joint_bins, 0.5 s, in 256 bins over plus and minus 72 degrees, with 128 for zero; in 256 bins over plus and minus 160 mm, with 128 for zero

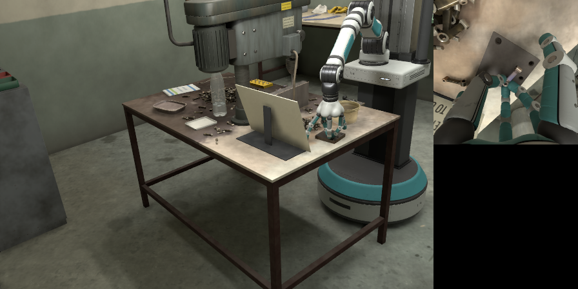R joints -18 52 68 0 61 -52, 696 208 28, -1 0 -100, 35 94 -1, 6, tips 0 -11 146, 89 -29 145, 7 9 146, -7 9 146, -89 -29 145. Torso joints 514. Base. Camera 1956 1125 728, -54 -73 -42, -77 63 -9

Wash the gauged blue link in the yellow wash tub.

129 131 120 130 138 127 0 128 128 128 128 128 128 128 128 128 128 128 128 128 128 128 128 128 128 128
